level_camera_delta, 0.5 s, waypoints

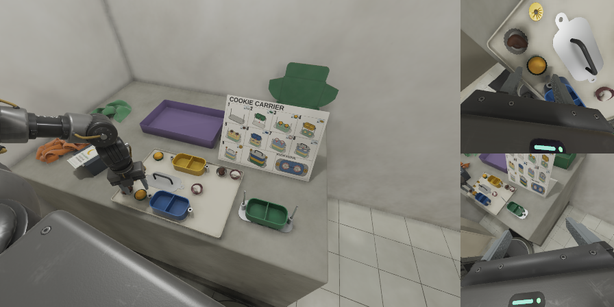R 447 283 132, -30 71 64, 90 0 43, 110. L -360 642 421, 0 100 0, 95 0 32, 58. Base. Camera 709, 0 73 69, 100 0 0

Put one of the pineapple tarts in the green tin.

R500500500 L497542502500500501500 B500500500
